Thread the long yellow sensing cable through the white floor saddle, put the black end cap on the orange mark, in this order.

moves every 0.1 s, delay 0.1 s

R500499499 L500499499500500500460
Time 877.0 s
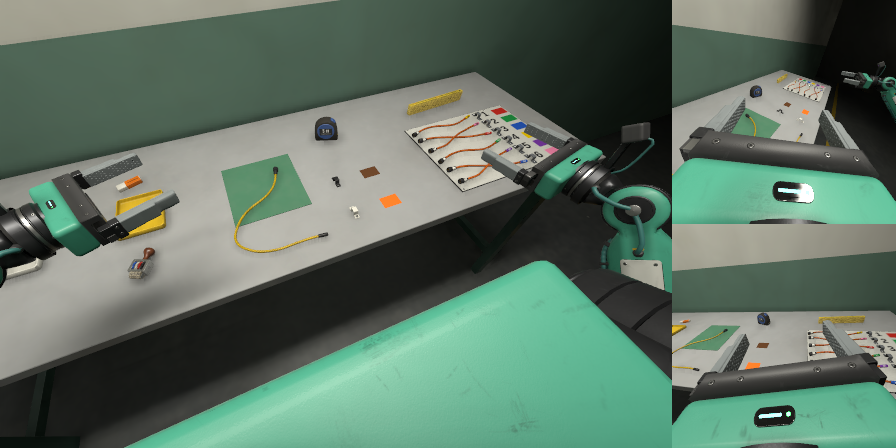C553 R582584364447507584584491554110e618632242 L434574327568508573574498432110e353602212

L507504501499501502460
L518511504496504506460
L528518507494506509500
L534523509492507511500
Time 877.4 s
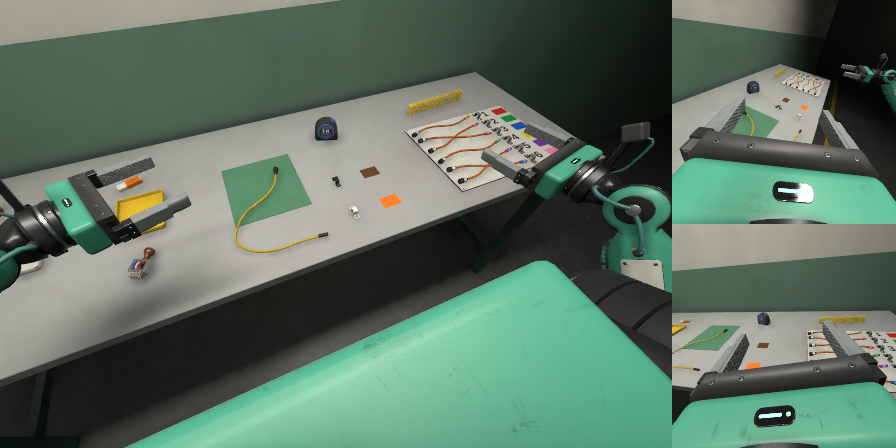C553 R582583364447507584584490554110e618632242 L438577328570514570571499430110e353603215

L537526510492507512500
L538528510491508513460
L537530509491508514460
L536531509491508514470
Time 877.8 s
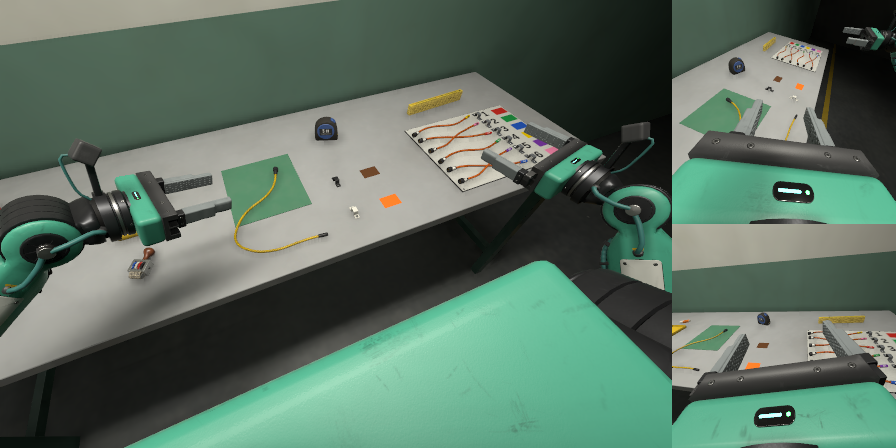C553 R582584364447508584584491554110e618632242 L454589333573535559563502422051e357606233

L535532509491508513500
L534533508491508513500
L532535508491508513500
L530537507491508513500
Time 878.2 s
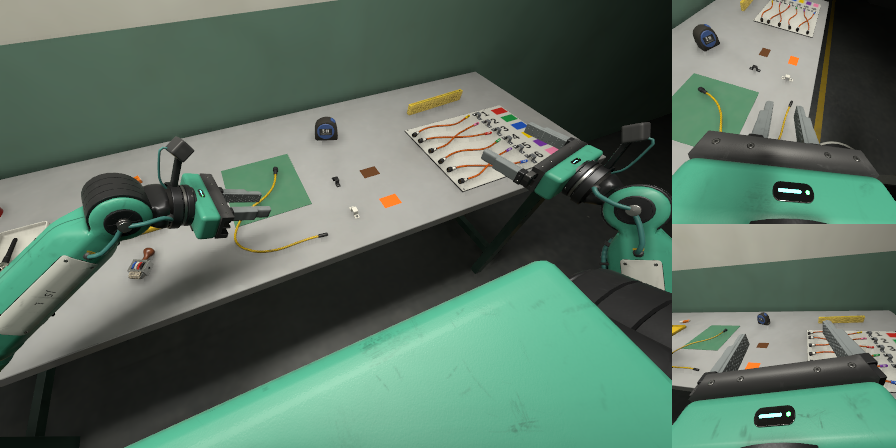C553 R582584364447508584584491554110e618632242 L468603337570555545553503415032e365607251

L525536506492508513500
L520534505493507512500
L514531503494506509500
L509526502495504507500
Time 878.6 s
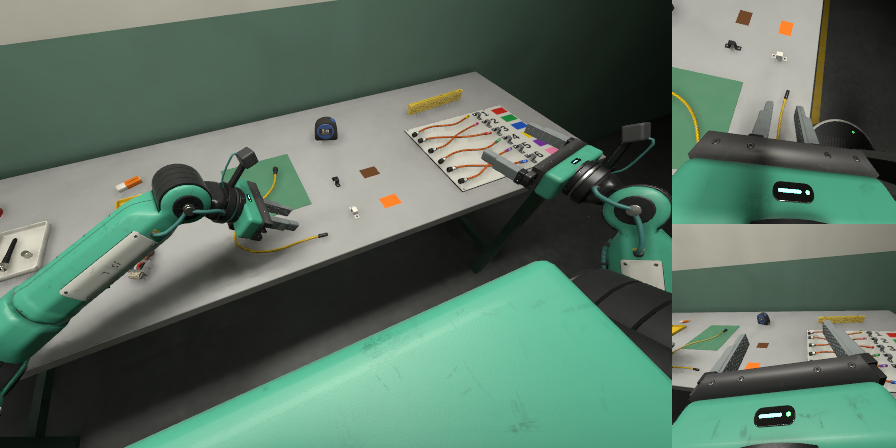C553 R582584364447508584584491554110e618632241 L478618340563572531543501410032e374606266

L505517500497503505500
hold
hold
L499499499500500500500
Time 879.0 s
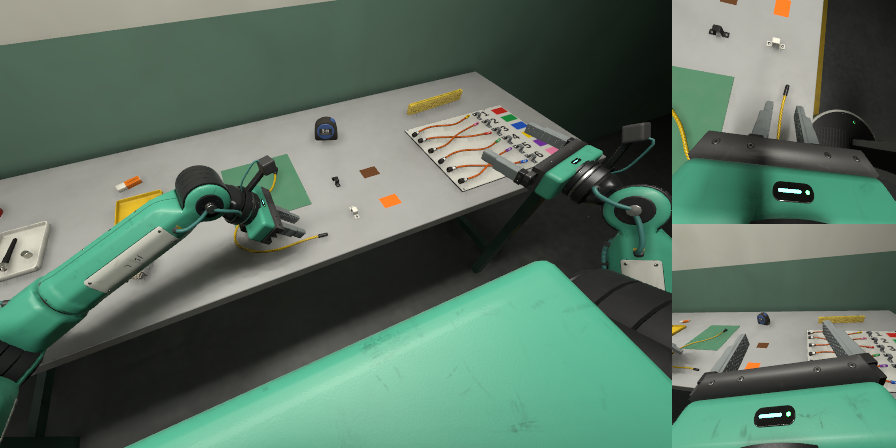C553 R582584364447507584584491554110e618632241 L480624341560576526539500408032e378606270

L499499499
L501504500
L504511500
L505517500500501500500
L504519501
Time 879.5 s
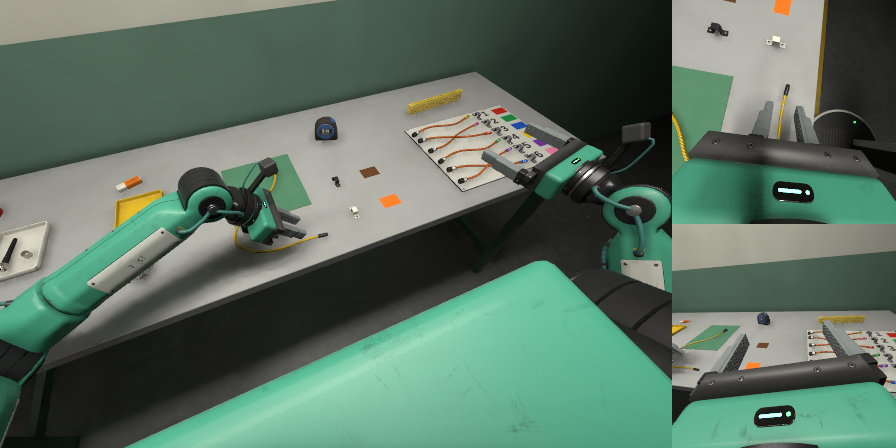C553 R582584364447507584584491554110e618632241 L481627341560576525539500408032e379607270

L503519501500501500500
L502517500
L501513499
L500509499
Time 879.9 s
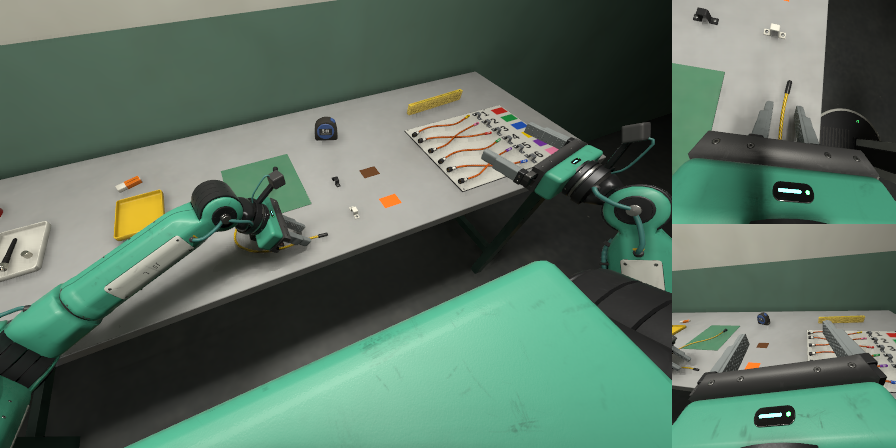C553 R582584364447507584584491554110e618632241 L482635342560576524538500407032e380611269

L500505499
hold
hold
hold
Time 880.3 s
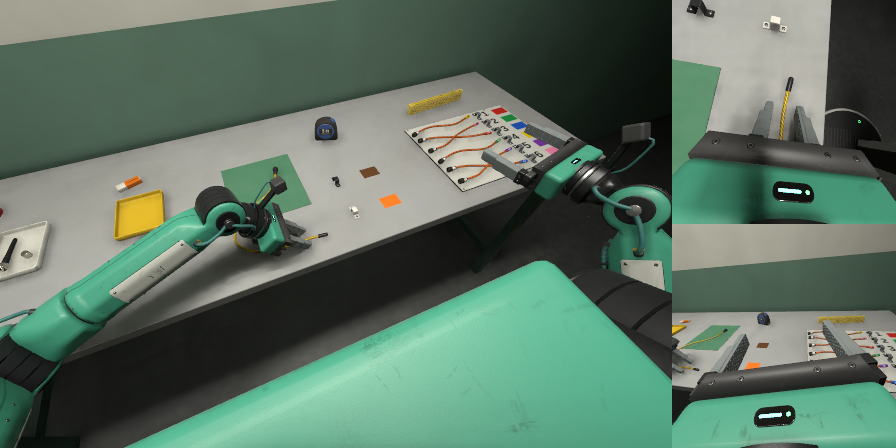C553 R582584364447507584584491554110e618632241 L483637342560576524538500407032e381612268

hold
hold
L499498498
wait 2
R498500499500499500460 L500499499500500500468
R491503500499495497460
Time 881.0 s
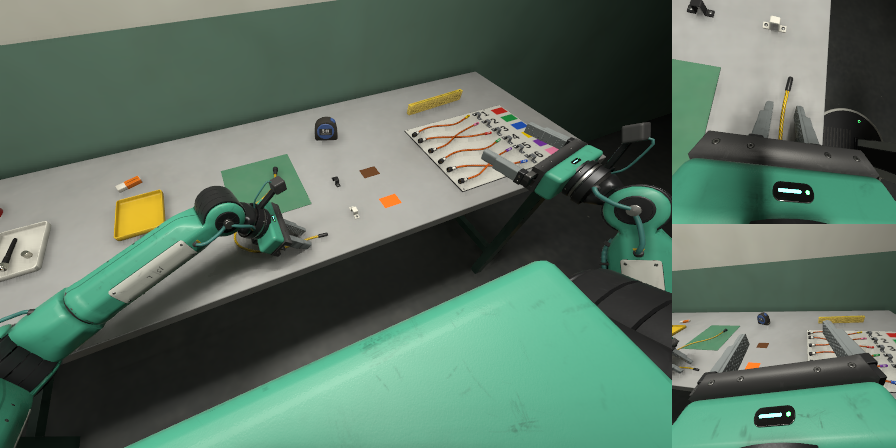C553 R582584364447507584584491554109e618632241 L483637341560576524538500407032e381612268

R483507501498491495460 L500498499
R477510501497487493460
R473513501496485491470
R471514502496484490500 L500497499
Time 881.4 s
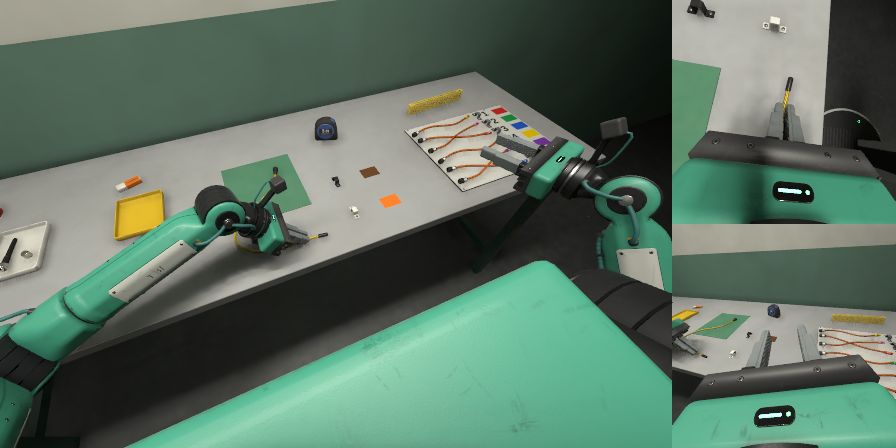C553 R575587365436515575574486566030e622630245 L483637341560576524538500407005e381612268

R471514502496484491500 L500495500
R471515502496484491500 L501493501
R471515501496483491500 L502493502500499500500
R472515501495483490500 L503492504
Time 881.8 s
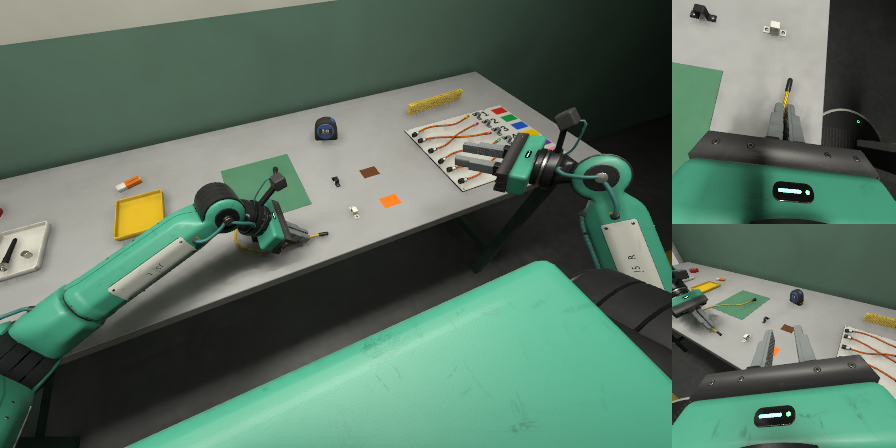C553 R562594366423528557554482582030e630624256 L483635342560577524538500407005e381611269

R472516501495484490500 L504492506500498500500
R472516501496484491500 L504493507
R472517501496483491500 L505495508501498500500
R472517500496483490500 L507497510501498500500
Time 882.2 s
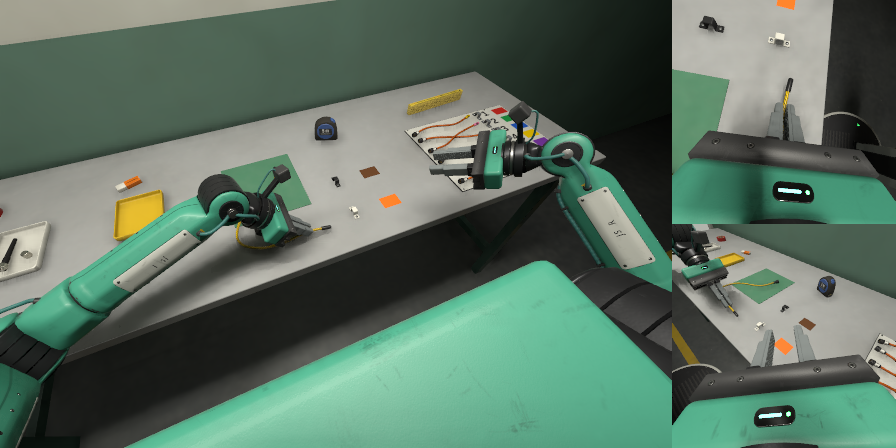C553 R550601367417542535530482594030e636615270 L485633345559577525540500408005e383610271

R473518500496484490500 L508499512500498500500
R474518500496484491500 L508501512500498500500
R474519500496484491500 L509503511500497500500
R475519499496484491500 L508504509
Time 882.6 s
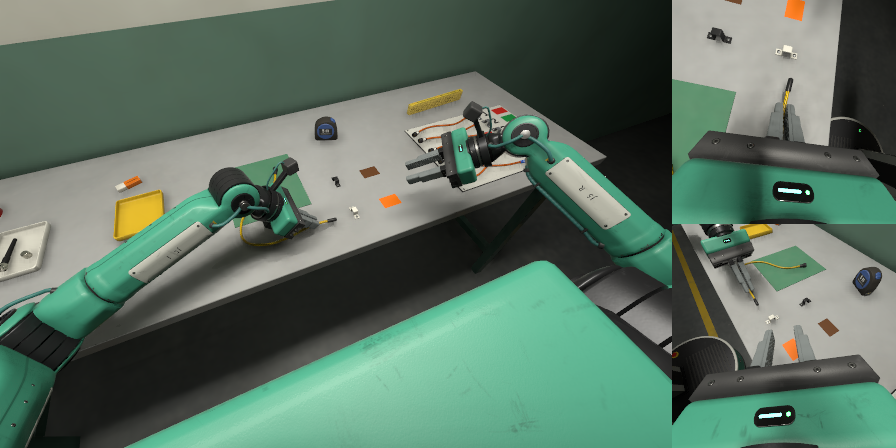C553 R539610368418555512504485599030e639604288 L488633350558577527543500410005e387610275

R476520499496484491500 L508504507501498499500
R477521498496483490500 L508505506501498500500
R478522498496484491500 L508505504500498500500
R481522498497485492500 L507503503
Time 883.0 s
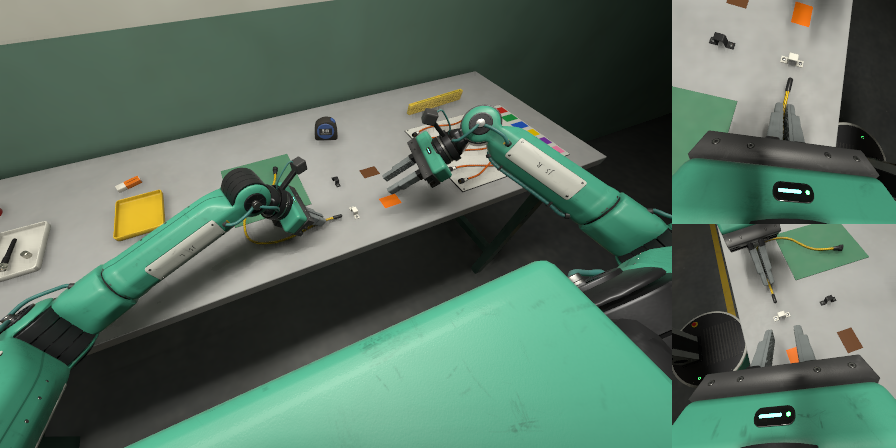C553 R529619367426566489479493597030e634599305 L492635353557576530546500411005e391611277

R483521497497486492500 L506503502
R486520497498491494500 L505501501
R489519496499495497500 L505500501
R494512497
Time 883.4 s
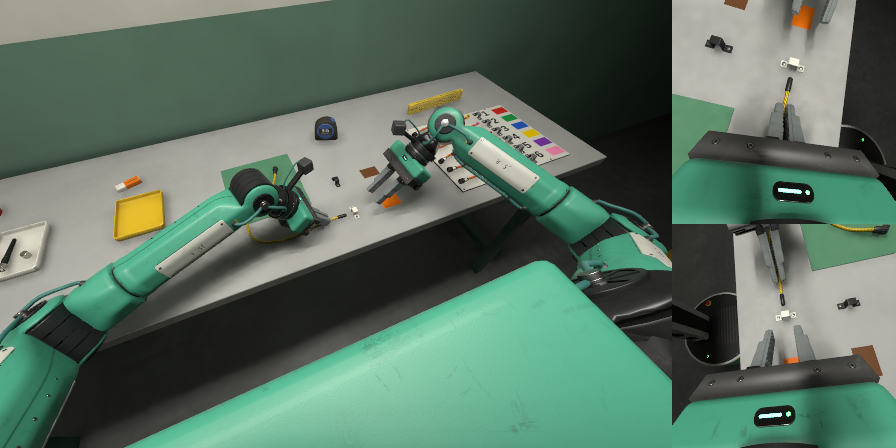C553 R522629367436572474463500593030e623605316 L495637355557576530546500411005e394612278

R498503498
hold
hold
hold
hold
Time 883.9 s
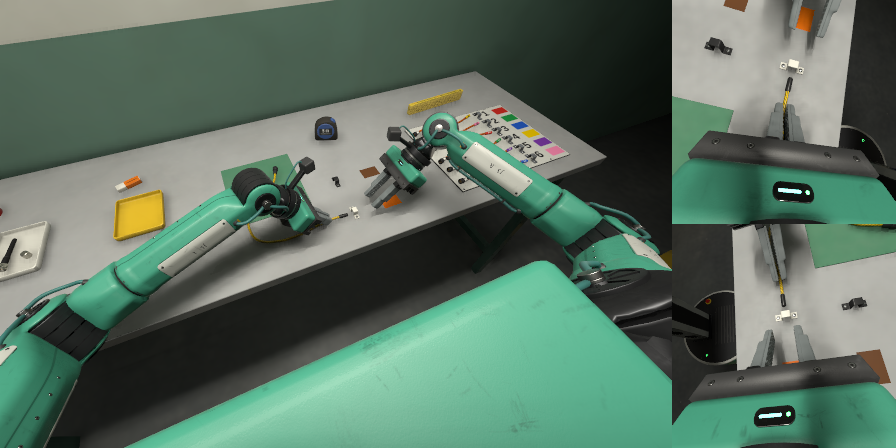C553 R521631366436572474461500592030e621607316 L495637355557576530546500411005e394612279

R500498499
hold
R500498498
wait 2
R499499499
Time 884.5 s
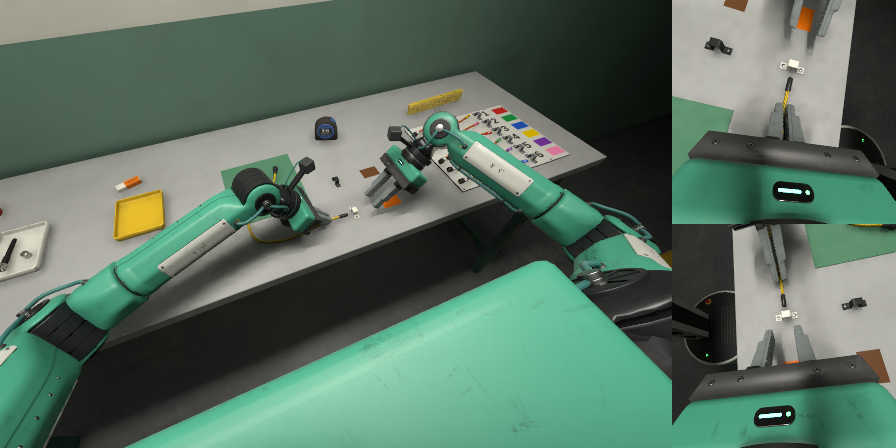C553 R521630366436572474462500592030e622607316 L495637355557576530546500411005e394612279

R498500499 L501499500
R495501498 L504499502
R493503497 L508499504
R491504497 L510499504
R491505497 L513499504
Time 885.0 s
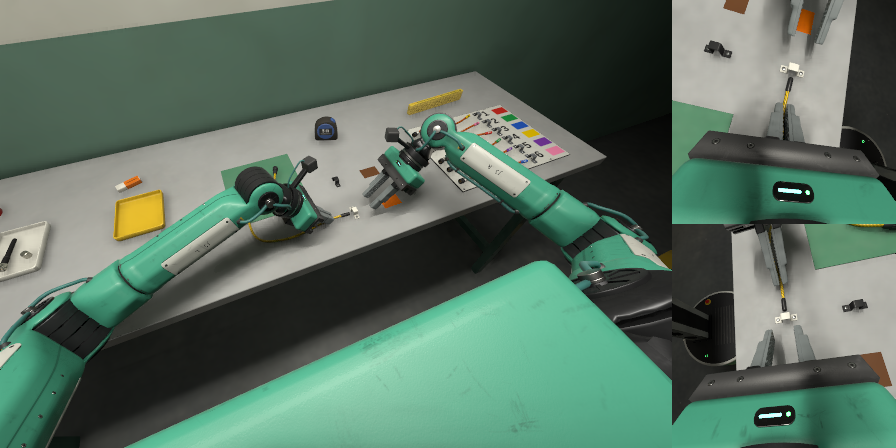C553 R520631366436572474462500592030e621608316 L497637356557576530546500411005e396611280

R492506497 L515499505
R493507498 L517499505
R495507498 L516499505
R496505498 L514499504
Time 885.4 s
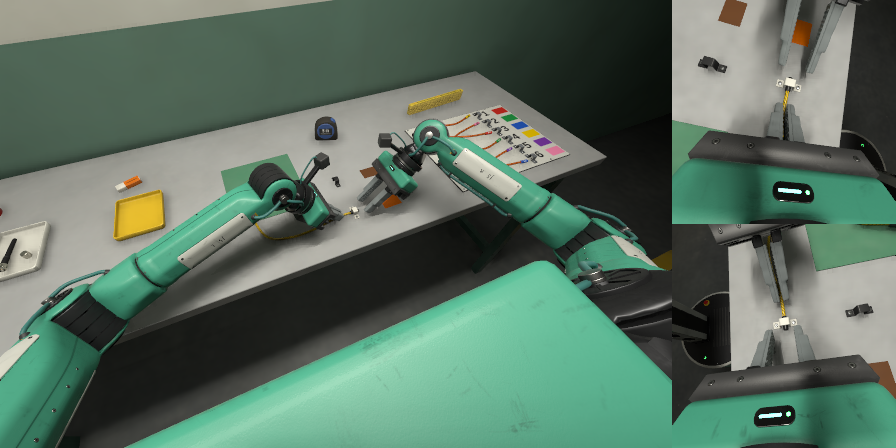C553 R516634365436572474462500592030e619610317 L503637359557576530546500411005e401611284

R498504498 L511498503
R499503499 L507498502
hold
hold
